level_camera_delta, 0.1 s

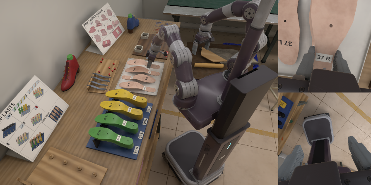R 373 836 1106, 0 100 0, 88 0 48, 94. L 33 1014 1183, -25 96 7, 24 0 97, 39. Base. Camera 1946, -3 75 66, 100 4 0

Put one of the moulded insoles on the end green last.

R500500500500500500500 L480484440499500500490 B500500500
